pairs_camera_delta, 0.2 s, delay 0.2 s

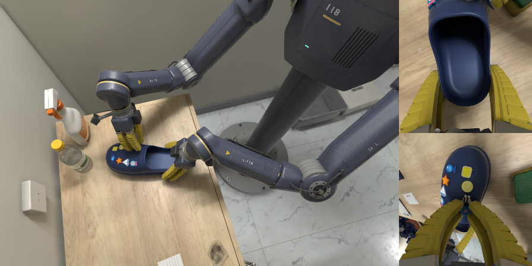R -223 45 856, 9 74 67, 4 -67 74, 10. L -114 110 905, -54 32 78, 5 -91 41, 90. Camera 1695, 5 -41 -91

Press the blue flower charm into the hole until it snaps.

R: position x=+0 y=+0 z=+0 rotation rx=+0.0 ry=-0.2 rz=-0.5 grip=+15 | L: position x=+0 y=+0 z=+0 rotation rx=+0.0 ry=+0.0 rz=+0.1 grip=-11
